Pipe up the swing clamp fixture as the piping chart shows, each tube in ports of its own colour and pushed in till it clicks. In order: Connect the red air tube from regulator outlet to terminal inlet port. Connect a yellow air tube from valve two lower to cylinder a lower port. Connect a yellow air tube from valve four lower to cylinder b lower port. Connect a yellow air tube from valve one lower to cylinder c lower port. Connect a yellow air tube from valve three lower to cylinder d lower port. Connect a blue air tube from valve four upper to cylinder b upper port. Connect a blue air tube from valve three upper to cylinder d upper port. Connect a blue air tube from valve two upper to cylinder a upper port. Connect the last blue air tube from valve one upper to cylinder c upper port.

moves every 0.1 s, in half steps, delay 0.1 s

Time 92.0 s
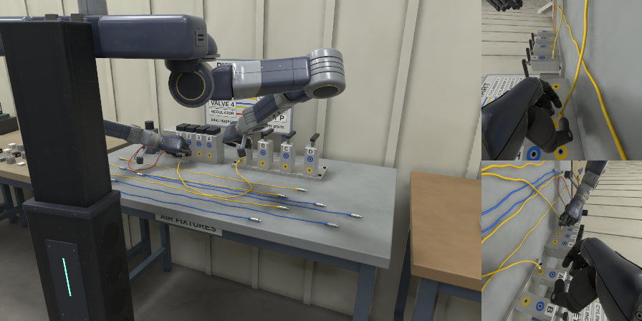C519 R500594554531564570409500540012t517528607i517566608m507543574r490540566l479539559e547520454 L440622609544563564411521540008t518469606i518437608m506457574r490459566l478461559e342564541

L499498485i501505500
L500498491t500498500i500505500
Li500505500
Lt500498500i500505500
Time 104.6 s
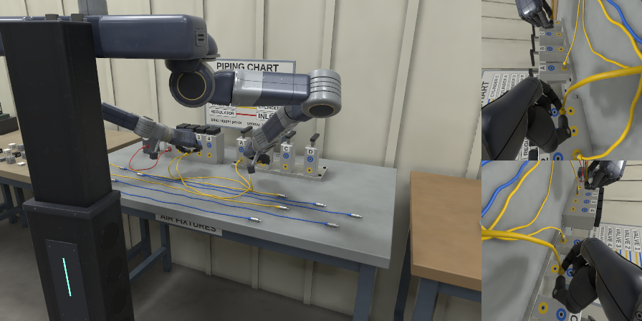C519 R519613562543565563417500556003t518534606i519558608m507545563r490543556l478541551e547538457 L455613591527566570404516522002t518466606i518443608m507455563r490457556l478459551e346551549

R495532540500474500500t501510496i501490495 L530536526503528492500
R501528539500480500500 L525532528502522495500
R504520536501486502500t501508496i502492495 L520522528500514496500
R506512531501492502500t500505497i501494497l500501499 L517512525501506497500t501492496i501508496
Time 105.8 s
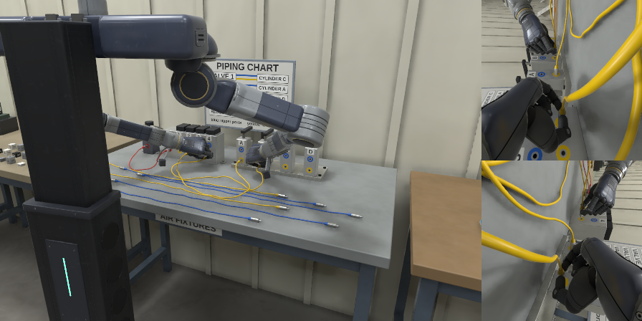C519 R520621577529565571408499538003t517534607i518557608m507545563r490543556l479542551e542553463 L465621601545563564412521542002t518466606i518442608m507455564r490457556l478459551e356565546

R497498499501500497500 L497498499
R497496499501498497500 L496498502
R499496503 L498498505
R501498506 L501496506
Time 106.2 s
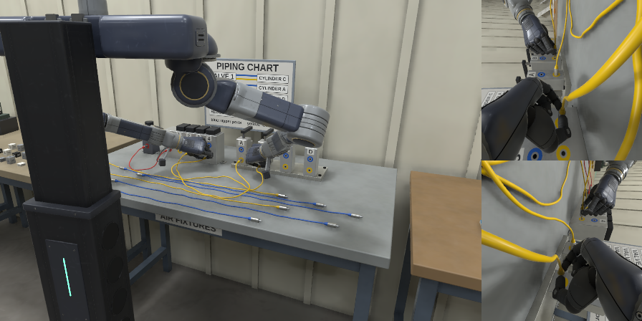C519 R520621577529564571407500538003t517534607i518557608m507545563r490543556l479542551e542553464 L465621601545563564412521542002t518466606i518442608m507455564r490457556l478459551e357565546

R501498506 L503498505
R501498506 L503498505
hold
Lt501495498i501505497
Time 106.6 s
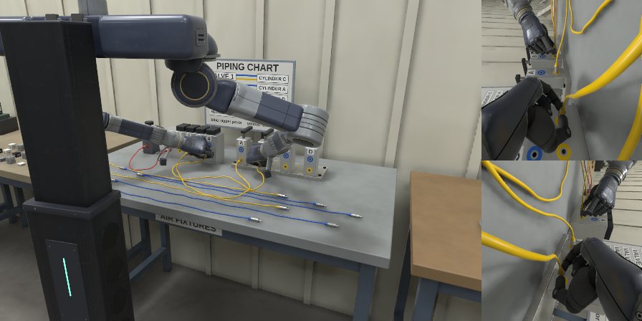C519 R520621578529564571407500538003t517534607i518557608m507545563r490543556l479542551e542553465 L465621603545563564412520542002t518466606i518442608m507455564r490457556l478459551e358564546

L498498501t500494498i501506497
R500500500 Lt500495498i501505498m500500499
Lt500494497i501506497
Lt500493497
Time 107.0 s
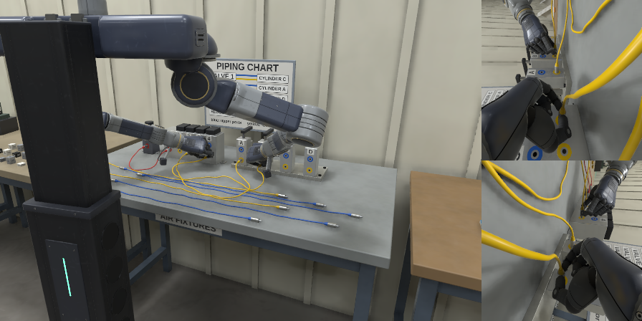C519 R520621578529564571407500538003t517534607i518557608m507545563r490543556l479542551e542554465 L465621603545563564412521542002t518466606i518443608m507455563r490457556l478459551e358564546

R499498498 Lt501492496i502507496
Rt501507497i502493496m500499501r500500501l500500501 Lt501486493i502512493m500500501r500500501
R500498500t501510495i502490495 L501500502t502480488i504518488l500500501
R502498504i502490494r499500500 L500500504t502479487i504519487
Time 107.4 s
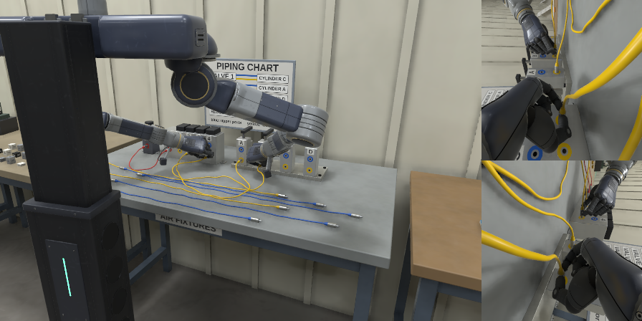C519 R520621578529564571407500538002t518534607i519557608m507545563r490543557l478542551e542553465 L465621603545563564412521542002t518466606i518443608m507455563r490457557l478459551e358564546

R503500505t501511495m500500499r500500499 L499498507t503478486i505520486r500500499
R504500509t501512494i502489493l500500499 L501500511m500500499l500500499
R507500510t501514493i501487492 L501500515
R505500511t501516492i500485491 L501502515
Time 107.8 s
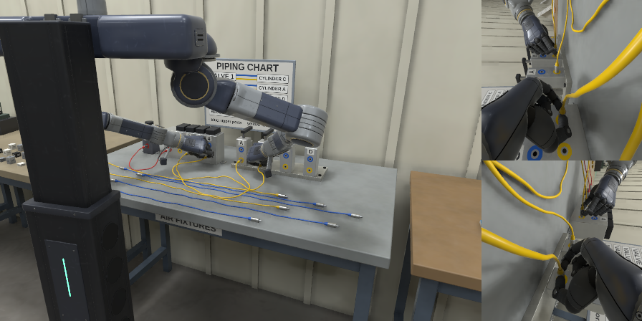C519 R521621579529564571407500538001t518534606i523556608m507545563r490543556l478542551e542554466 L466621603545563563412521543002t519466606i518443608m507455563r490457556l478459551e359564547

Rt502517491i498484490 L500502513
Rt502509496i499491495 Lt500488494i502511494
Rt501500500i503498500 Lt499500500i500501500
R503500505t500498500i503501500 L499500507t500502500i500499500
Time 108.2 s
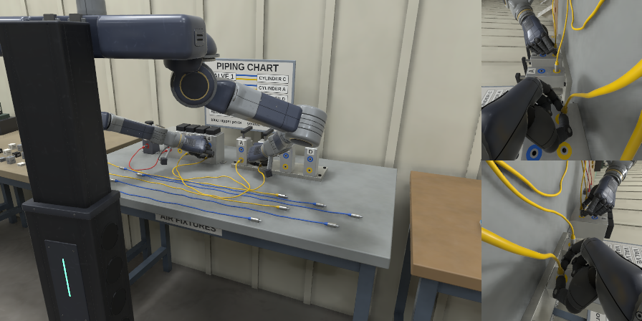C519 R521621580529564571407500537002t518534606i522557608m507545563r490543556l478542551e542554467 L466621604546563563412521543002t520466606i518443608m507455563r490457556l478459551e360565547

R500500500t499497501i501503500 L498500505t500503500i500497500
R496500495t500497501i501503499 L496500497t500504501i500497500
R494498492t500498500m500500501r500500501l500500501 L496498491t500502500
R491496480502502499500i498504500m500499505r500498503 L491498480499498498500t500502500i499497500
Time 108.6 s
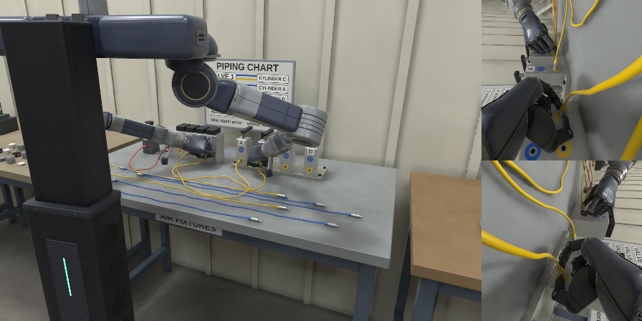C519 R521621580529564571407500538006t518531607i524560608m507545563r490543556l478542551e542554466 L466621605545563564412520542007t519469606i518439608m507455563r490457556l478459551e359564547

R487500464502504499500i496504500m500500506r500498506l501498505 L481502465499496498500i499496500m500501503r500501502l500500501
R487502464500506500500i495503501m500500506r500500505l501499503 L481502465500496500500t499500500m500501507r500503503l501502505
Ri497501500m499500506r500500503l501498505 Lm500502507r500502506l501501504
Ri498501500m499499505r500500502l500499504 L498500496m500500506r500501504l501502504
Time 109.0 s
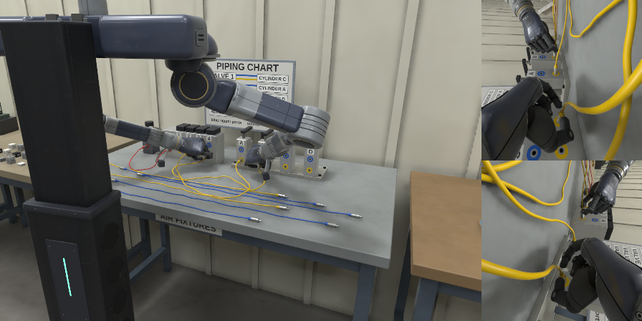C519 R519622574531564570409500541009t517530606i520564608m507544570r490541562l479540555e542553461 L463622599544563565411521540009t519470606i517436608m507456568r490459559l478460554e354565545

R500500500i498500500r500500502l500499504 Lt499500500m499500505l501502503
Rr500500502l500500502 Lr500500502l501501503
Rr500500502 Lr500500502
Li500501499r500500502
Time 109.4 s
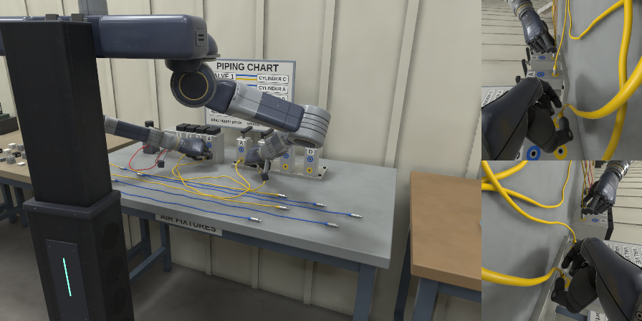C519 R519622574531564570409500541008t517530606i518564608m506543574r490541564l478539559e542553461 L463622600544563564411521540009t518470606i517435608m506457573r490460563l479462558e354565545

Rr500499501 L495498498r500500502l500500501
R497498499r500499501 Li500501500r500500502l500500501
R497498499 Lr500500502
hold
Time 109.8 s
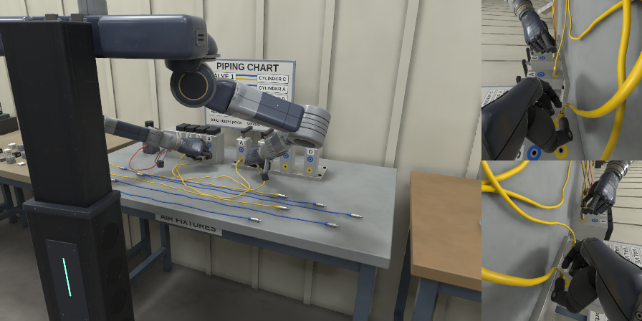C519 R519622574531564570409500541008t517530606i518564608m506543574r490540566l478539559e542553461 L463622599544563565411521540009t518470606i518436608m506457573r490460565l479461559e354565545

L498498496
R496498497t500504500i501495500 Lt500496500i501505500
R492498493t500505500 L499498489t500495500
R486500489i501494500 L499498485i501506499
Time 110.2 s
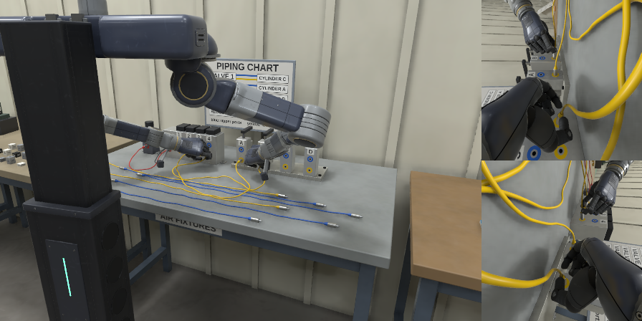C519 R519622574531564570409500541004t517533606i518561608m506543574r490540566l478539559e543553461 L463622599544563564411521540004t518467606i518439608m506457574r490460566l479461559e353565545

Ri500494500 L498498487i501506499
Ri500495500 Li500505500
Rt500502500i500494500 Lt500499500i500505500
Rt500503500i501494499 L500500500t500498500i500505500
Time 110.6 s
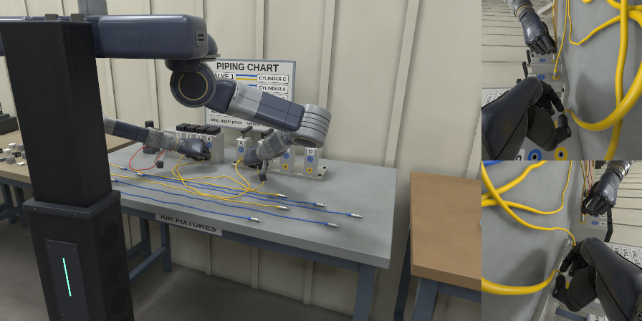C519 R518622573531564570409500541000t517535607i519555609m506543573r490540566l478539559e543553461 L463622597543563565411521540000t518465606i519445608m506457574r490460566l479461559e353565545

R500498504t500503500i501494499 L502498504t500497500
R502496508t500503500i501495498 L502496508t500496500i501505499
R505496511t500504499 L501496511i501505499
R508494512t500504498i501495497 L501496515t500496500
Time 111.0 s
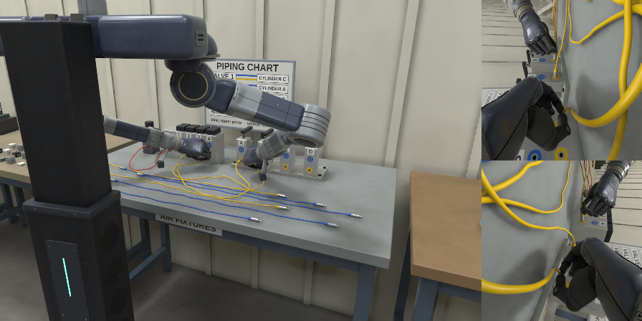C519 R518622574531564570408500540000t518537607i519551608m506543573r490540566l478539559e543553462 L464621598544563564411521540000t518462606i519449608m506457573r490460566l479461559e354565545

R509494514t501512493i502488492m500501498r500500498l501500498 L500496518t500496498i501504497
R512496516t502519488i504482486m501500497r500500497 L501496520t500488493i502511492m500500498r500500497l500499498
R514500515t502520487i504481486m501500497r500500497l501500497 L500498522t502481488i504518486m501500497l501500497
R514500515m500500497r500500497 L500500522t502480487i504519486r500500497l501500497
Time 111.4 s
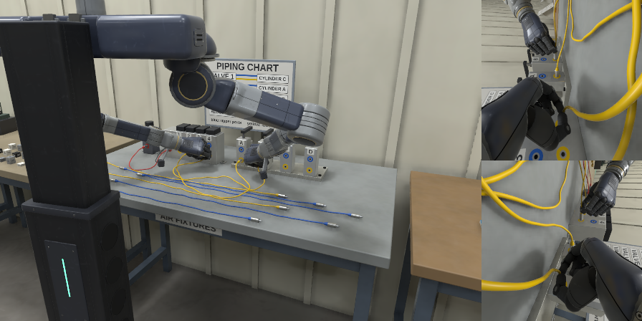C519 R518621575530564570408500540000t518538605i520550607m507543571r490540563l479539557e542552463 L464621599544563564411521541000t519462605i520449607m506457572r490460564l479461557e355565545

R512498516m500500497r500500497l501500498 L500500522m500500497r500500497l501499498
R509498520m500500497r500500497l500500498 L504498522m500500497r500500497l500500498
R511500519m500500497r500500497l500500498 L502500523m500500497r500500497l500500498
R512500516m500500497r500500497l500500498 L500502522m500500497r500500497l500500498
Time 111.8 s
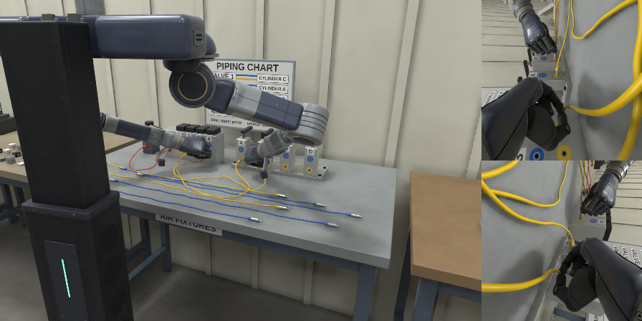C519 R518621576530564570408500540000t518538605i520550607m507543567r491540560l479539554e542552464 L464621600544563564411521541000t519461605i519449607m507457568r490460560l479461555e356565546

Rm500500497l500501498 Lm500500497l500499498
R513498514r500501498 Lm500500497r500499497l500499498
Rm500501498l500501499 Lm500500497
Rl500501499 Lm500499498l500499499
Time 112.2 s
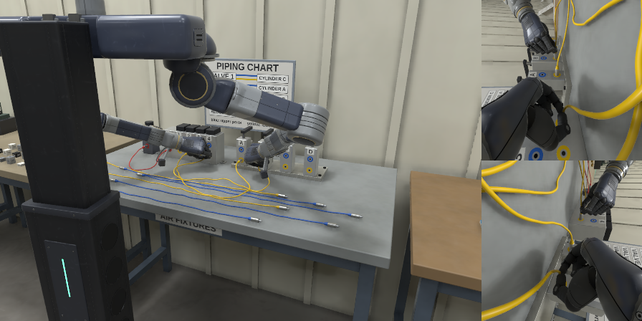C519 R518621576530564570408500540000t518538605i520550607m507544564r491540557l479540552e542552464 L464621600544563564411521541000t519461605i519449607m507457564r490459557l479460552e356565546

Rm500501499r499501499 Lr499499499l500499499
Rl500501499 Lm500499499
Rr499501499 Lr499499499l500499499
hold
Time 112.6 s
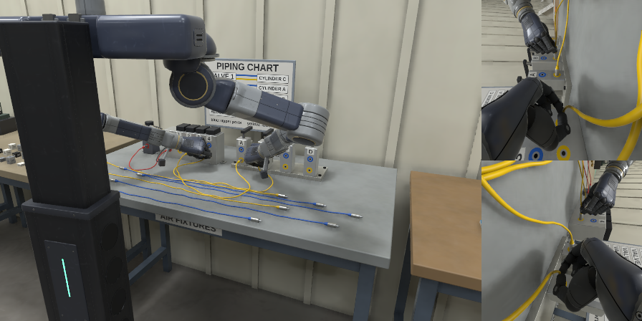C519 R518621576530564570408500540000t518538605i520550607m507545563r490542556l478542551e542552464 L464621600544563564411521541000t519461605i519449607m507455563r490458556l478458551e356565546

R510498513t501514491i502488491m500500502r500500501l500500501 L498498519t501486492i503512491m500500502r500500501l500500501
R510498511t500502498i500503498m500498504r500500504l501497503 L499498516t500498499i500498498m500501507r500501504l501503503
R506498508t499492502i498514501m500498508r500499508l501498507 L497498512t499509501i498487501m500501506r500502508l501501505
R503496501t499489503i497516502m500499508l500499504 L496496506t499511502i498485501m499501508l501502507
R497488493t497486505i497514503m500500506l500500503 L495488494t498512503i498485503
R488480479t499494501i499505501m499501504r500500502l500500502 L491480480500498500500t499506501i499494501r500500502
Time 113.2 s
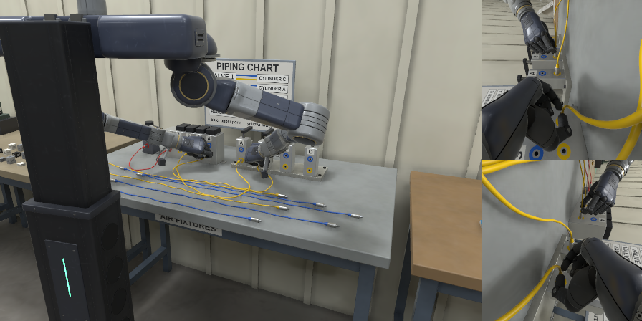C519 R519620577531564570409500541008t518530607i518564607m507543572r490540564l478539557e543551463 L464621601543563564411521540008t518470606i518436607m506457572r490460564l479461557e355564546

R490470469502506499500t500499499r500500502 L477470475500494500500t500501500i500499500m500499502r500500502
R493468466503512501500t500502499i500499500l500500502 L465468477499490498500t500499500i500502500l500500501
R496474464502518504500l501500501 L453474485498484496500
R501482464503524505500 L444482489498478496500
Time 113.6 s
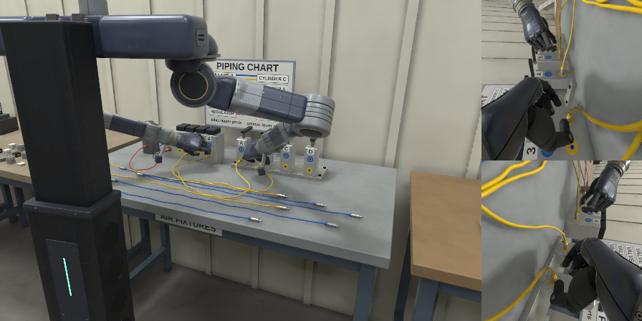C519 R518614570535563569411499546013t517527607i517567608m506543574r490540566l478539559e546543459 L458615597540563567409522534013t518473607i517433608m506456574r490460566l479461559e345560545

R504490463504530505500 L437488493496472497500
R503494461507534506500e503484488 L430494493496468497500
R506496462505536506500e501492488 L425496496497468499500
R511496462504536505500e499500489 L419496503497470499500
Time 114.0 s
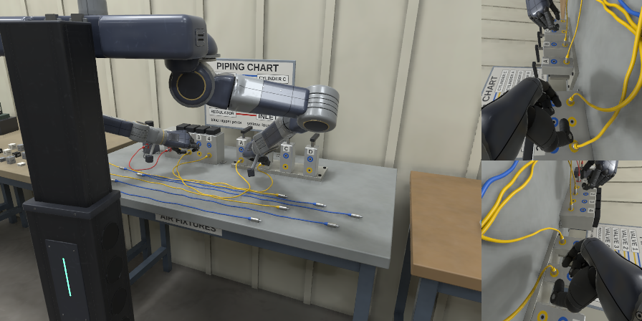C519 R519613562547563562425493565012t517528607i517567608m506543574r490540566l479539559e546540454 L444613596526564573404525513012t517472607i517433608m506456574r490460566l478461560e334560539

R513498463502534504500e498506487 L414498510497470499500
R517498465502534504500e498508487 L408500517496470500500
R520498468502534504500 L404498521496470502500
R522500467502534504500 L401498525496470502500e460484472
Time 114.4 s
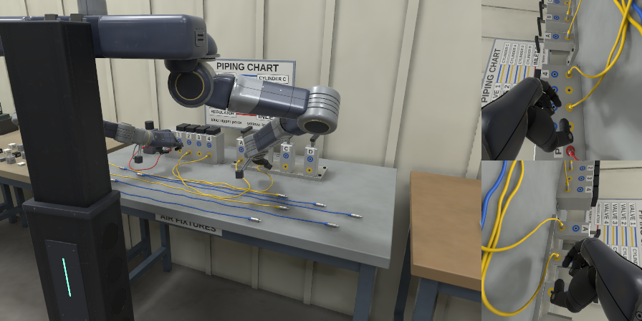C519 R524612554560564548445489583012t517528607i517567608m506543574r490540566l479539559e545542451 L424612599510565575404525490012t517472607i517433608m506456574r490460566l478461560e323559531

R522500467500534504500 L401500525496470502500e464480475
R522498467500534504500 L401500525495470503500e468480475
R521500466500534504500 L402500522493470503500e470476479
R519502465498534505500 L403500520493468503500e473470486
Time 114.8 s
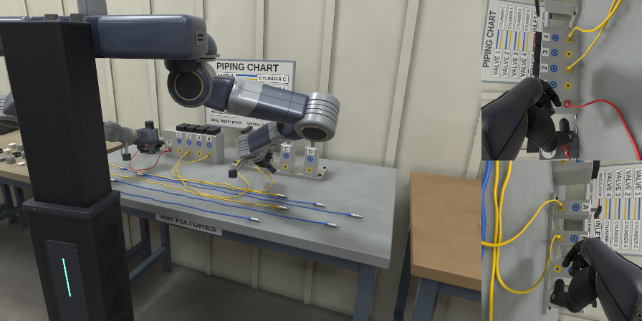C519 R529612546568566532468487594012t517528607i517567608m506543574r490540566l479539559e544546448 L401613605492568573408523468012t517472607i517433608m506456574r490460566l478461560e315555525

R518502463496536506500 L408500515493468503500
R518502463494536507500 L409500513491470504500
R516504464494536507500 L409500513489470505500
R515504462494536507500 L410502512489470505500
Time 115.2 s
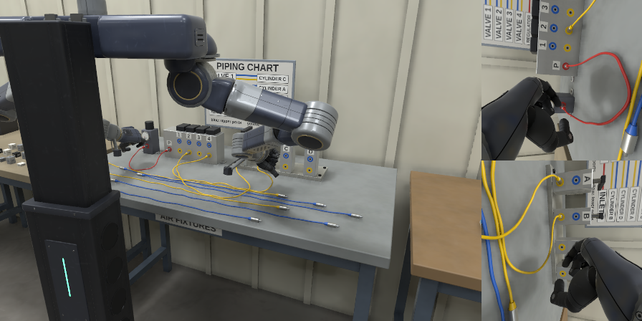C519 R533613537570570511495489599012t517528607i517567608m506543574r490540566l479539559e542551446 L380613608474572564418518446012t517472607i517433608m506456574r490460566l478461560e310548522

R513504463495534509500e492520502 L419504507488470503500
R510504466494534510500e493520508 L427504504488468503500
R507506468494534510500e489528510 L437506499487468504500
R505508469494534510500e487530506 L447508496487470504500e504472518
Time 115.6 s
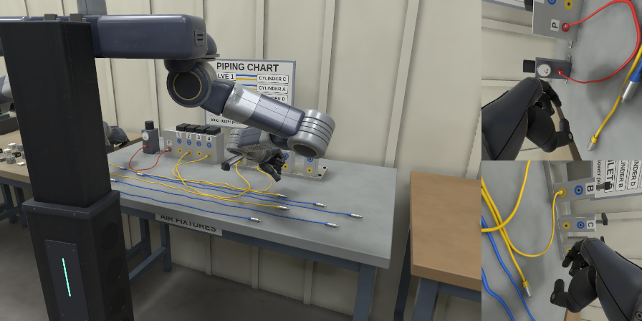C519 R535615529565575490522494597012t517528607i517567608m506543574r490540566l479539559e540556446 L362614609458577549432510427012t517472607i517433608m506456574r490460566l478461560e309542523

R502506472496532511500e487526506 L457508494488474503500e506478517
R501506475497528508500 L466506494489478501500
R500504482496520506500 L475506494491484500500
R499502489498512505500 L483502497496490502500
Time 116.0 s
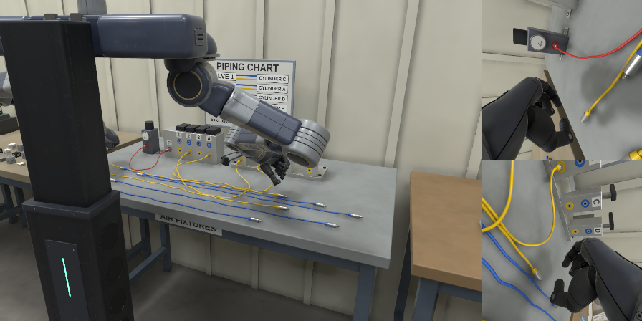C519 R536617523556579474543499590012t517528607i517567608m506543574r490540566l479539559e538561447 L353617608450580533447502415012t517472607i517433608m506456574r490460566l478461560e310538526

R501500493 L492500497498494501500
L499498498
hold
hold
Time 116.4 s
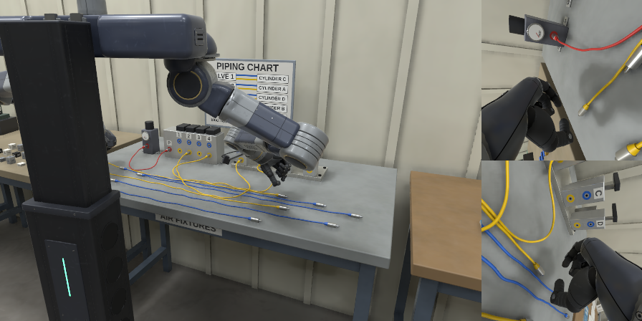C519 R536617522553580472547500588012t517528607i517567608m506543574r490540566l479539559e538561447 L351617608448580530450500413012t517472607i517433608m506456574r490460566l478461560e310538526

hold
hold
R500500500
R502500499 L502500499
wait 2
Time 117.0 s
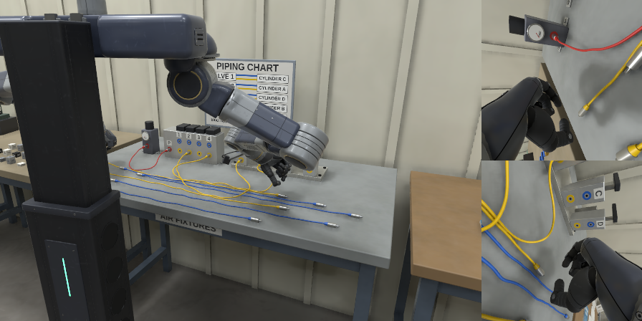C519 R536617522553580472546500589012t517528607i517567608m506543574r490540566l479539559e538561447 L351617608448580530450500413012t517472607i517433608m506456574r490460566l478461560e310538526

hold
R500512500497498493500 L499510498503500507500
R498526501494496487500 L499524498507500514500
R497538504491494482500 L500538500511502519500
R499544503489492477500 L498544501513502523500
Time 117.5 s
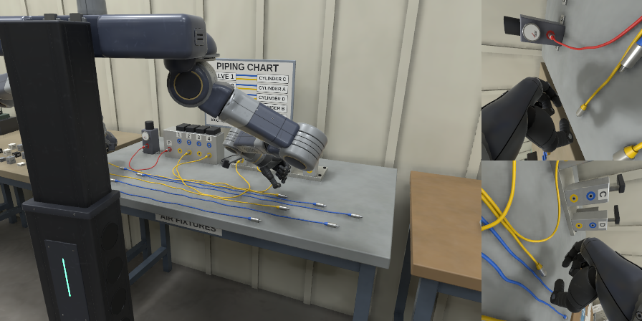C519 R536621522559575470545500589012t517528607i517567608m506543574r490540566l479539559e537564451 L351620608443575533450500413012t517472607i517433608m506456574r490460566l478461560e312545527

R499540503491492480500 L500540500511502519500
R499530503493492486500 L502530499509500514500e520530508
R503516505498490492500 L500520496505500506500e512516507
R505508511501488497500 L500512496
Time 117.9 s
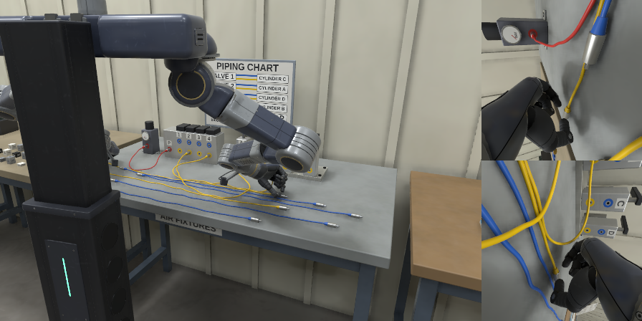C519 R536628523570565470539501592012t517528607i517567608m506543574r490540566l479539559e536566456 L351628609434565539449500414012t517472607i517433608m506456574r490460566l478461560e316552528

R505504511500488500500 L499506498501500502500
R502506508500490500500 L499506498
R502506504
R501506502
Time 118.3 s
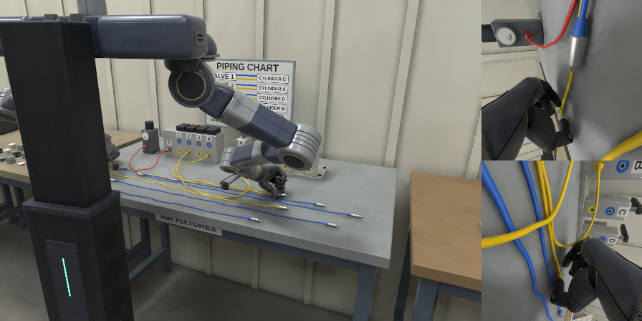C519 R538630526573564476532500595012t517528607i517567608m506543574r490540566l479539559e537565457 L351630609434564539449500414012t517472606i517433608m506456574r490460566l478461560e317553528

R500504500
Rt501500500
Rt502503500i501495500 Lt501497500i501505500
Rt502504500
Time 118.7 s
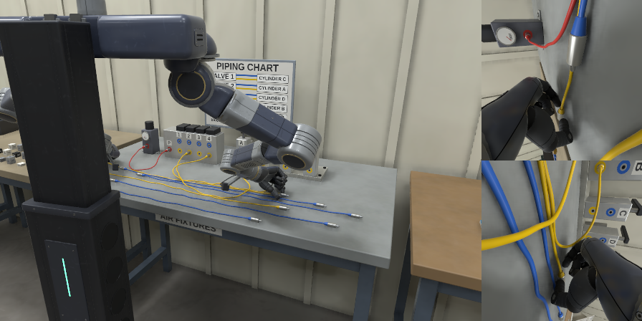C519 R538630526573564476532500595012t516528607i517567608m506543574r490540566l479539559e537565457 L351630609434564539449500414012t517472606i517433608m506456574r490460566l478461560e317553528

Rt501504500i501495500 Lt501497500i501506500
Rt501503500i501494500 Lt500497500i500506500
Rt501503500
Ri501494500 Lt500498500i501506500
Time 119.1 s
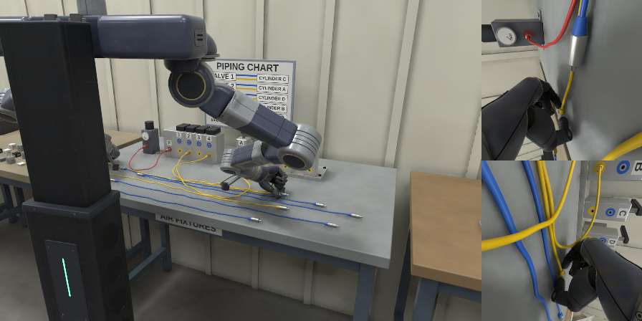C519 R538630526573564476532500595006t517531607i518562608m506543574r490540566l479539559e537565457 L351630609434564539449500414005t517468606i518439608m506456574r490460566l478461560e317553528

Rt501503500i501494500 Lt500498500i501506500
Rt501503500 Lt500497500
Rt501499499i500499499 Lt500500499i500502498
Rt501503497i501495497m500500499r500500499l500500499 Lt501496497i501505496m500500498r500499498l501499498
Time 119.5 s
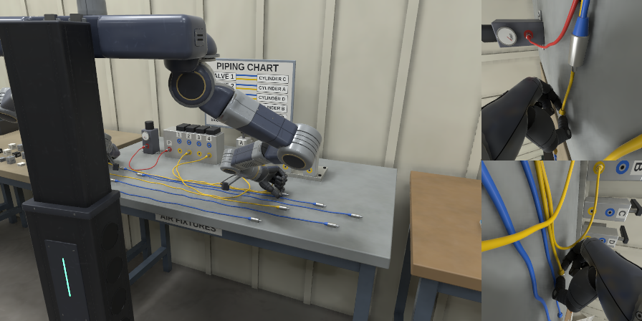C519 R538629527573564476532499595002t517533607i519558609m506543574r490540566l479539559e537565457 L351629609434564540449500414002t517467607i518442609m506456574r490460566l478461560e317553528

Rt501507496i501492496m501500497r500500497l500500497 Lt502493495i502509494m500500497r500500497
Rt502509496i502490495 Lt502492496m500500497l501500497
Rm500500497r500500497l501500497 L501502497t501492496i502510495m500500497r500500497l501500497
R498500496m500500497r500500497 L501498497m500500497r500500497
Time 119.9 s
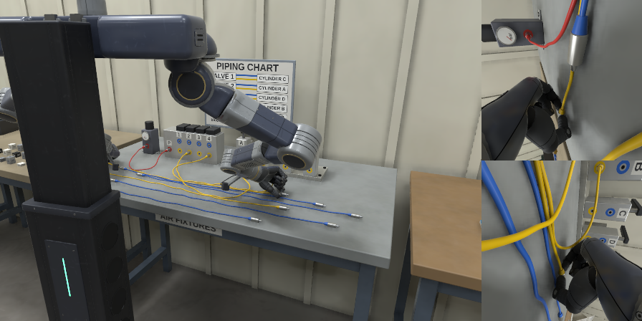C519 R538630526573564476532499595002t517534606i519558608m507544572r490540563l479539557e537565457 L351630609434564539449500414002t518466606i519442608m506456571r490460563l479461557e317553528

R498494496t501509496i501490495m500500497l501501498 L501492497m500500497r500500497l500500498
R495480498m500500497r500500497l500500498 L503478496t500493497i501508496m500500497r500500497l500500498
R493466499t501508497i501491496m500500497l500500498e507486506 L506464493t500496498i500505497m500500497l500500498
R491464500t500505497i501494497m500500497r500501497l500500498 L507462492t500497499i500505498m500500497r500499497l500499498
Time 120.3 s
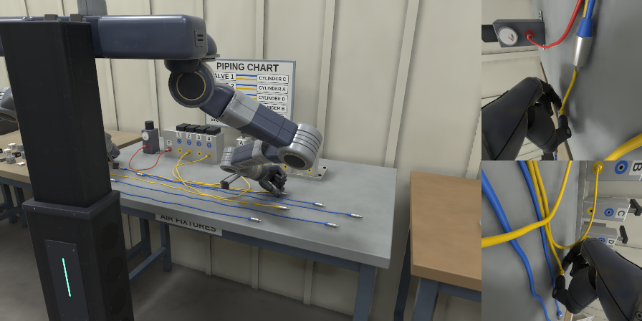C519 R537627526573564476532500595002t518534606i518557608m506544568r490540560l479540554e538563457 L351627608434564539449500414002t518466606i519443608m506456567r490460559l479460554e316550528

R492468502t500504498i501495498m500500497l500501498 L508468494m500500497l500499498
R496482500r500501498 L505482496m500499498
Rm500501498r500501499l500501499 L501494497r500498499l500499499
R499498498
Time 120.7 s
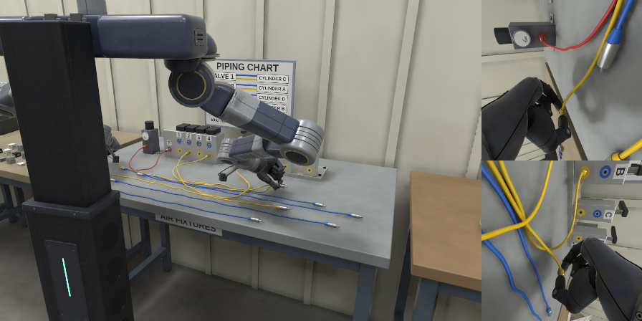C519 R536622527573564476532500595002t518534606i519557609m506544565r490541557l478541552e538562457 L353621607434564539449500414002t517466606i518443609m506455564r490459557l478459552e315548528

hold
L501498497
R499494498500496500500 L505492496500504500500
R499486498500492500500 L509486496499508498500
R497474499500484500500 L516476492498516496500
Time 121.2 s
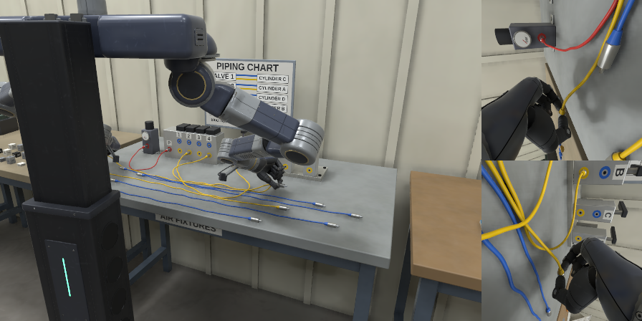C519 R536621527573564477530500595002t518534606i519557609m506545564r490542557l478541551e539561456 L353620607435564540447500415002t517466606i518443609m506455564r490458557l478459551e314547528

R496464502500478500500 L523464489498522496500
R496456500500472500500 L532456487498528496500e482452495
R496454500500468500500 L538452486497532495500e484448494
R496454500501466502500 L541454483497532495500e485450492
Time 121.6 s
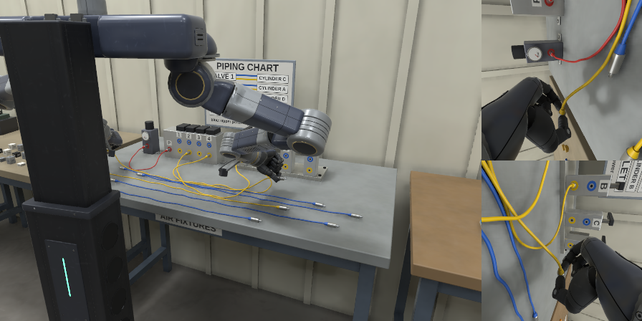C519 R535612528576564491512500599002t518534606i519557609m506545563r490542557l478541551e543550451 L360613606445567550433500426002t517466606i518443609m506455564r490458557l478459551e310538526

R494456501501466502500 L546456480497534495500e487452491
R492462502500466500500 L551462478497534495500e494458496
R492466502500464500500 L557466475499534494500e497464499
R492470502500464500500t501505498i501494497r500501499 L561472471499534494500e501472502
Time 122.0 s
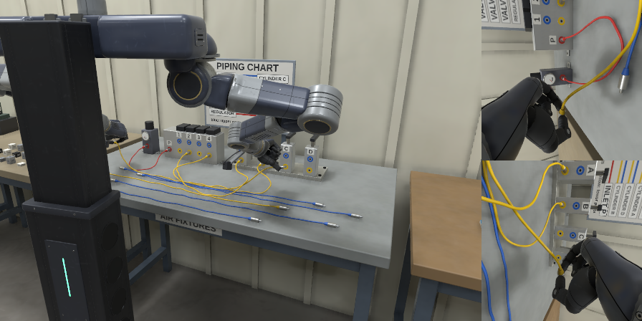C519 R534604529576564511486500599002t518534606i519557609m506545563r490542557l478541551e546534443 L371604602462569561416502445002t517466606i518443609m506455564r490458557l478459551e308528525

R493474503500466500500 L564474472500534496500e501476502
R494482510501466502500t501504498i501495497l500501500 L567480477502536495500e506488508
R497492517501466502500t500505497i501494496 L570490484502536495500e509502514
R504502527500466500500i501494497e496484491 L572504497502534495500e516516524
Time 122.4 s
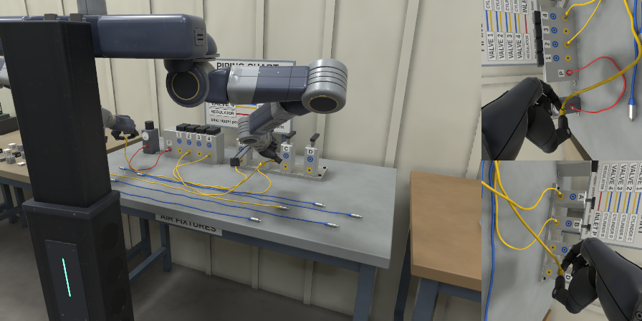C519 R532599532570564530460500592002t518534607i519557608m506545563r490543556l478542551e545523437 L386599597482570569405506470002t517466606i518443609m506455564r490458557l478459551e309525526

R508514536500464500500t500506497e499498498 L571516510501534493500
R511526546501464502500t500507497i501493496e503518505 L573526518503534492500t500496498i501505497
R513532551501464502500t501508496i501492495m500500499 L576532524503534492500t500495497i501506496m500500499
R513534551501464502500t501509496i501491495 L572534526504534494500t501494497i502507496
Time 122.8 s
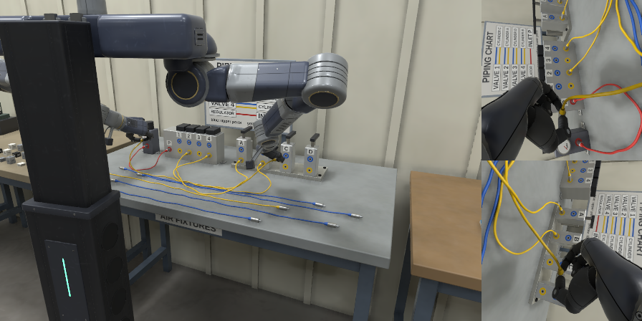C519 R534603542560565547437500578002t518534606i519557608m506545563r490543556l478542551e545526438 L404603600504569572401511495002t517466606i518443608m506455564r490458557l478459551e315534533

R514534549502466499500t501510495i502490494 L567536524506534493500t501493496i502508495r500499499
R514536542502466499500 L558536523505534491500t501492496i502509495
R512536539501464502500 L551536522504532489500
R510538535500466500500 L542536522503532492500
